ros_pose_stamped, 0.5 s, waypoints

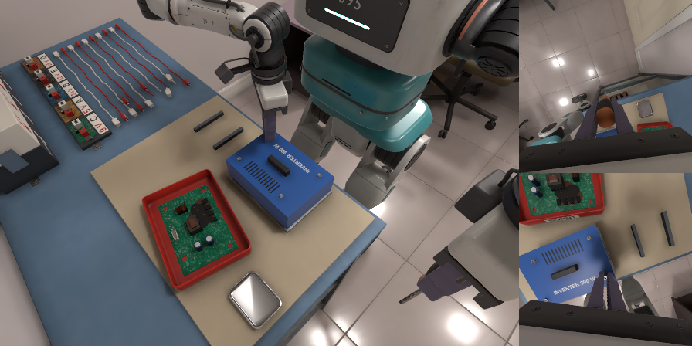R 299 -52 92, 0 0 -100, -50 -87 0, 8. L 406 362 253, -1 0 -100, 98 -18 0, 29. Base. Camera 615 302 614, -35 -45 -82, -74 67 -5
right_pose: {position: {x: 0.2989, y: -0.0523, z: 0.0915}, orientation: {x: 0.966, y: -0.259, z: 0.003, w: 0.001}}
right_gripper: {position: 0.0078}
left_pose: {position: {x: 0.4063, y: 0.3623, z: 0.2531}, orientation: {x: -0.767, y: -0.642, z: 0.002, w: 0.001}}
left_gripper: {position: 0.0288}
base: {forward: 0.0000, left: 0.0000, turn_left: 0.000}

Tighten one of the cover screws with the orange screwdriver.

right_pose: {position: {x: 0.2968, y: -0.0522, z: 0.0925}, orientation: {x: 0.967, y: -0.255, z: 0.001, w: 0.001}}
right_gripper: {position: 0.0208}
left_pose: {position: {x: 0.4059, y: 0.3623, z: 0.2533}, orientation: {x: -0.767, y: -0.642, z: 0.002, w: 0.001}}
left_gripper: {position: 0.0001}
base: {forward: 0.0001, left: 0.0001, turn_left: 0.000}
